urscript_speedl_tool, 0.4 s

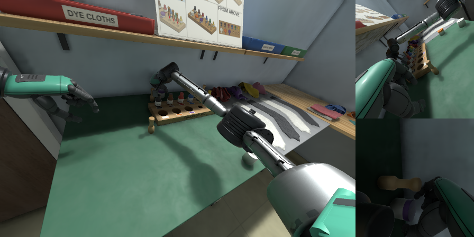R -43 318 643, 31 76 56, -87 0 49, 37, tips 15 11 124, 15 83 125, 6 44 74, -10 40 66, -21 39 59. L -219 241 265, 36 90 24, -75 43 -50, 21, tips 15 -22 124, 15 -71 125, 6 -44 75, -10 -40 66, -22 -39 59. Base. Head -28 20. Camera 1107, 11 62 77, 99 -17 0

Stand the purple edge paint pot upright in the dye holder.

speedl(in_tool([0.005, -0.002, 0.008, 0.02, 0.01, -0.02]), a=5) # right
rq_move(165) # right
set_thumb([0.000, 0.011, 0.000]) # right
set_index([0.000, -0.011, 0.000]) # right
set_middle([0.000, 0.000, 0.000]) # right
set_ring([0.000, 0.000, 0.000]) # right
set_little([0.000, 0.000, 0.000]) # right
speedl(in_tool([0.000, 0.000, 0.000, 0.00, 0.00, 0.00]), a=5) # left
rq_move(200) # left
set_thumb([0.000, 0.000, 0.000]) # left
set_index([0.000, 0.000, 0.000]) # left
set_middle([0.000, 0.000, 0.000]) # left
set_ring([0.000, 0.000, 0.000]) # left
set_little([0.000, 0.000, 0.000]) # left
set_base([0.000, 0.000, 0.000])
set_head([0.00, 0.00])
